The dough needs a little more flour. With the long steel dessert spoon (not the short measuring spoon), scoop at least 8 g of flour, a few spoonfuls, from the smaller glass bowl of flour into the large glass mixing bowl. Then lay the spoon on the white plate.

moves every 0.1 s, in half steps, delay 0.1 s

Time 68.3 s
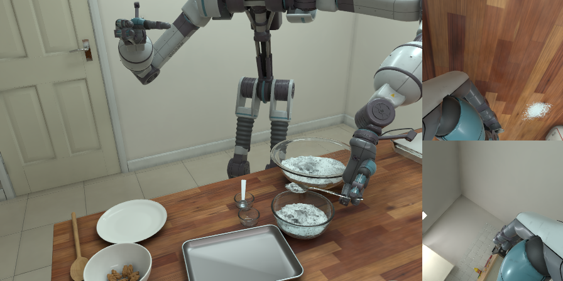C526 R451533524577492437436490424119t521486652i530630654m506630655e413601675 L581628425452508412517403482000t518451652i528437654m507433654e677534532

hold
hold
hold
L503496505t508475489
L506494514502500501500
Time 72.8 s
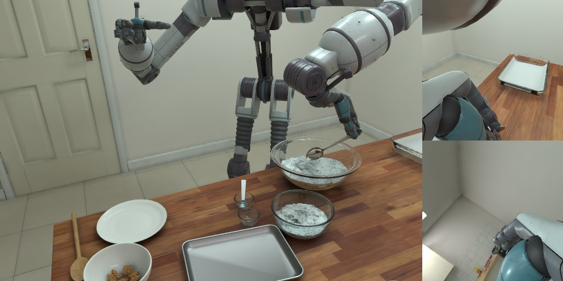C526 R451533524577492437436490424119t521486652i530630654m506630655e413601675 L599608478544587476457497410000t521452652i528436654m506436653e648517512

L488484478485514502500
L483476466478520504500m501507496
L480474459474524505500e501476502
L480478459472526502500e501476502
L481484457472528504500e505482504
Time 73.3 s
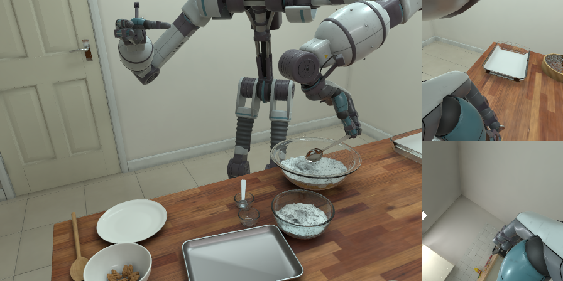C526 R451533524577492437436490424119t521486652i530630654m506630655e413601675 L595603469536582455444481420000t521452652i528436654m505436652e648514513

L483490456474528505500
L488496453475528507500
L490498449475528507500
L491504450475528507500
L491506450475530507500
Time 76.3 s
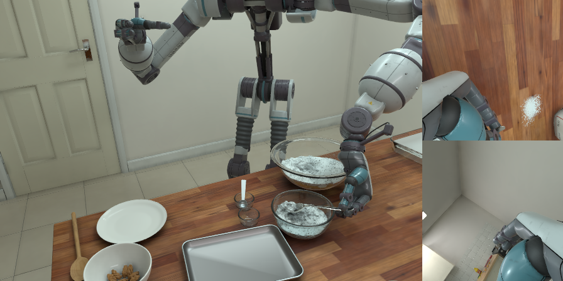C526 R451533524577492437436490424119t521486652i530630654m506630655e413601675 L577636425439517423468406505000t521452652i528436654m505436652e667534525

L517484507518488530500
L518480509518486530500
L514478510517484530500
L513480512517484530500
L508480515515486529500
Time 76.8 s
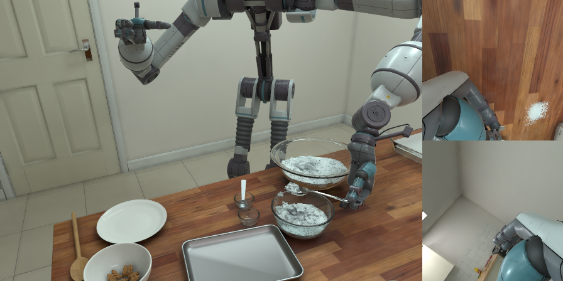C526 R451533524577492437436490424119t521486652i530630654m506630655e413601675 L581631427444513418495401488000t521452652i528436654m505436652e674531529

L507482512512488524500
L503486511511490520500
L502490507509492513500
L501494504504496507500
L499498502
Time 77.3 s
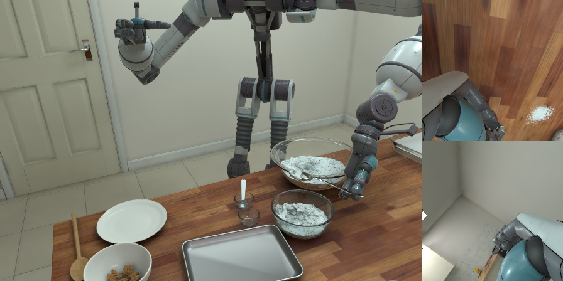C526 R451533524577492437436490424119t521486652i530630654m506630655e413601675 L583627429450512414514403478000t521452652i528436654m505436652e678530533

L500500500501500502500
hold
hold
hold
hold
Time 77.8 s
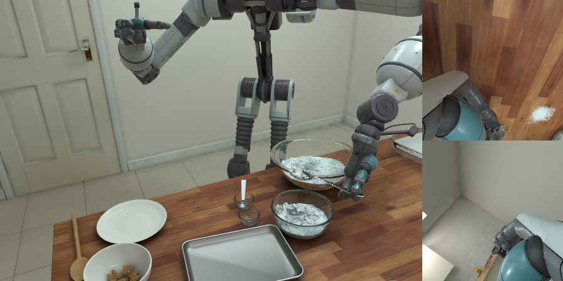C526 R451533524577492437436490424119t521486652i530630654m506630655e413601675 L583627429450512414515404478000t521452652i528436654m505436652e679529533

hold
L502496507
L508492515
L515486527500498500500
L524480540t508473489i500519492m501507497
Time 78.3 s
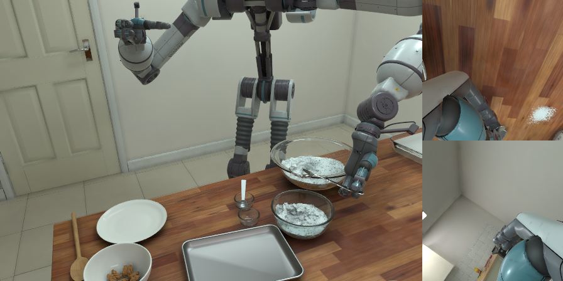C526 R451533524577492437436490424119t521486652i530630654m506630655e413601675 L584626431450512414515404478000t521452652i528436654m505436652e680529535

L532476561501498498500
L539474576501498496500i502520491
L542478587504498493500i503522490
L542482593505498491500
L543486597506498487500i501520491
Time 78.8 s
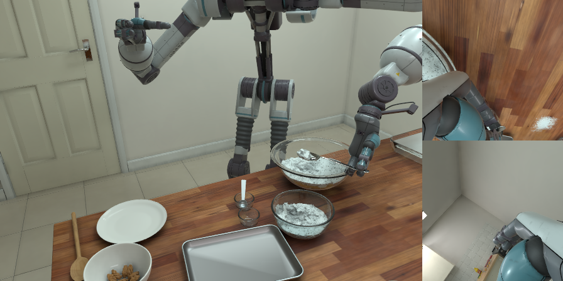C526 R451533524577492437436490424119t521486652i530630654m506630655e413601675 L593620449453516413511404476000t523452652i530436655m505435653e692527548

L541488597508498486500t505473488i497515493
L536484585514498481500
L530484571519496476500
L519484551523494471500t505474489i499519491
L509486534525494470500
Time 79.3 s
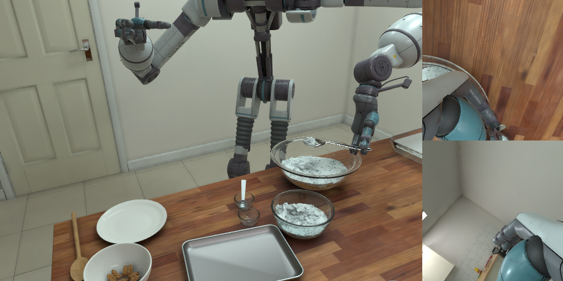C526 R452533524577492437436490424119t521486652i530630654m506630655e413601675 L604617472460533415495406466000t523451652i528435655m505435653e703525565

L503484520527494470500t504475489i502521490
L501486513527492470500i503523490
L498484508527492470500i502522490
L494484507527492470500t502474489i499518492e457484432
L493484504527490470500i497515493
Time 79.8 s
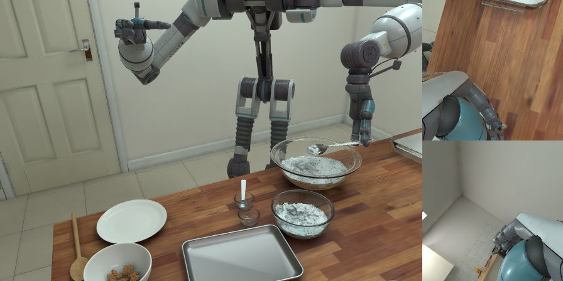C526 R452533524577492437436490424119t521486652i530630654m506630655e413601675 L605614477476561424475421444000t525452652i532436655m505435653e699524557

L491484502525490470500
L489486501527492470500t500474489i498518492
L487486501527492470500
L488488499528492468500
L486488498526492468500i499520491
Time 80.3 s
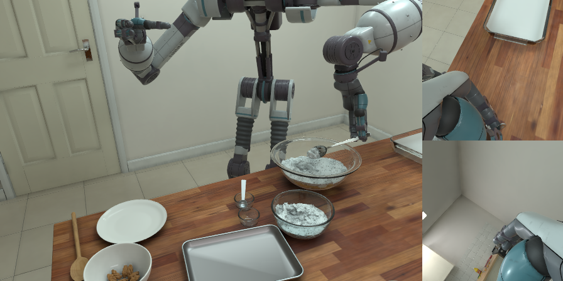C526 R451533524577492437436490424119t521486652i530630654m506630655e413602675 L604611479500580440461444427000t524451652i529435655m505435653e685520540

L483490495526492468500
L481490495525490470500t500475490i501521491m502508496
L481492493527490470500i503523490m502507496e412490436
L481494493527492470500e411492439
L480496490525492470500e413498446
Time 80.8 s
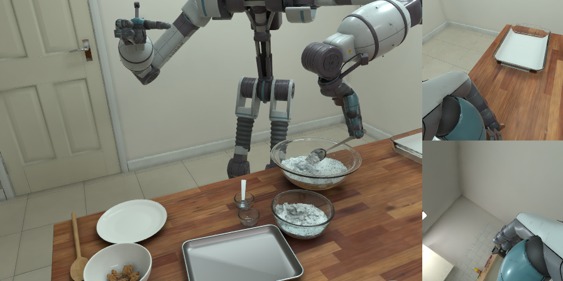C526 R451533524577492437436490424119t521486652i530630654m506630655e413601675 L602609479526588461456475414000t523452653i528436655m506436653e666517523

L481500493522494473500t500474489i500519491m500509495e419506454
L485498494516496480500
L491500495512496487500i497515493m501508495
Li493508497
L498498499501500498500i494510496
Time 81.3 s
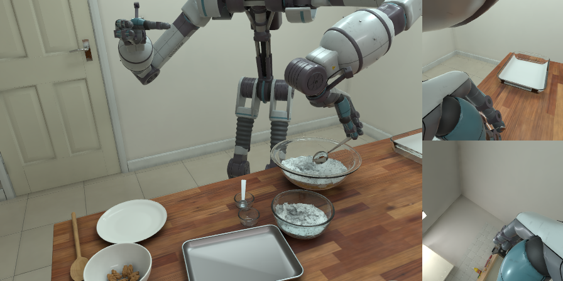C526 R451533524577492437436490424119t521486652i530630654m506630655e413601675 L599609478543587477457497410000t521452652i533437654m506434653e649518513

Lt504474489i498516492m500510494
Lt504475490i498519491m500510495
hold
L497496495496502499500
L493490490492508500500t506474489i501520491m501509496
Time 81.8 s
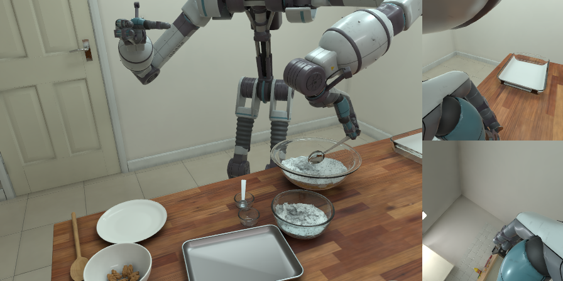C526 R451533524577492437436490424119t521486652i530630654m506630655e413601675 L598608478544587476457497410000t518451652i527436654m505435653e648518513

L483480479485516502500
L478472469478522504500t506474489i499518492m501509495
L475468464474524505500i495510496m501510494
L477472462474526505500t507473489i496512495
L480480461474528505500t508474489i500518492e507478504
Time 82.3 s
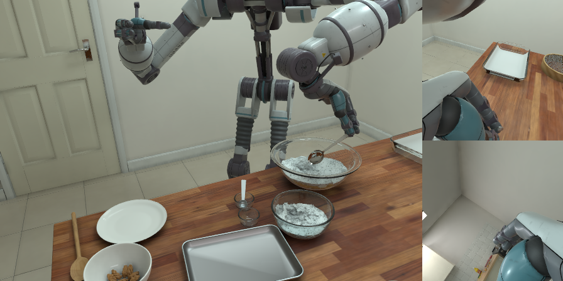C526 R451533524577492437436490424119t521486652i530630654m506630655e413601675 L593602470536581455443481420000t519451652i530436655m505434653e648514513

L485486458474530505500
L488494455473530507500i497516492
L492500454475530507500i494512494
L494506455475530507500
L495508453475530507500t507474489i498517492
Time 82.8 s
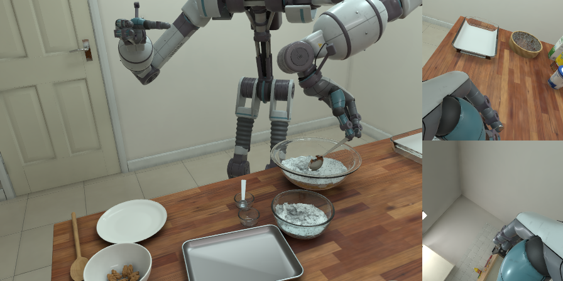C526 R451533524577492437436490424119t521486652i530630654m506630655e413601675 L589600458517570430427462444000t520451652i530435655m505434653e651511514

L495512453474530509500i499519491
L497514451476530510500
L497516451477532508500i497517493e531508517
L498516449477532508500e531508517
L498516449476532510500e532512519
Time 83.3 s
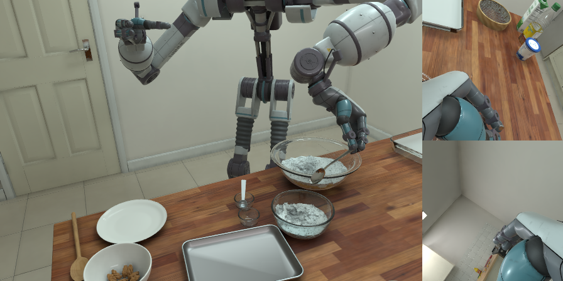C526 R451533524577492437436490424119t521486652i530630654m506630655e413601675 L586602444491553416419447475000t520451652i531436655m505434653e658513518

L498516449476530510500e534522520
L497518451474530509500e539538524
L499526454476532510500e537546525
L501536452476532512500t508474489
L501544454477530514500
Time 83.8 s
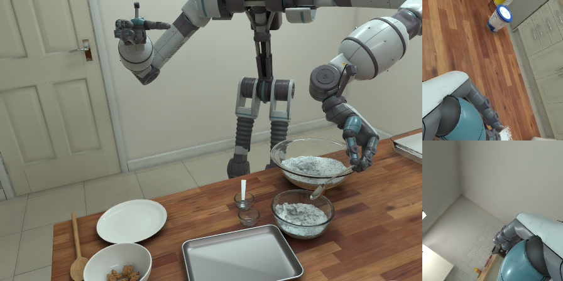C526 R451533524577492437436490424119t521486652i530630654m506630655e413602675 L584606430464533413421439509000t520451652i531436655m505435653e666520522

L501572473484526514500
L502582486490520514500
L497582497494514513500i498518491
L491570502499512512500
L485558502502508513500
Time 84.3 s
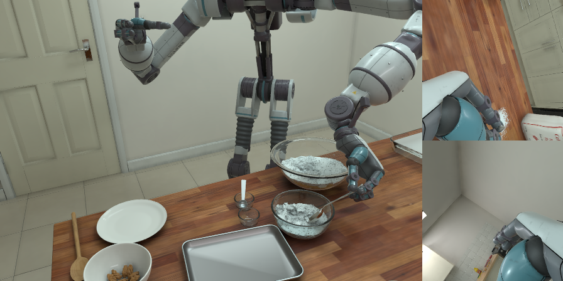C526 R451533524577492437436490424119t521486652i530630654m506630655e413601675 L582623425446518418432433530000t522451652i534437654m506435653e667531524

L483548501504506514500i493515493
L479538502508504515500
L477530500510504517500i495518492m501509496e490506493
L480520498515504521500i499520491e493498494
L487512494520504524500e506496502
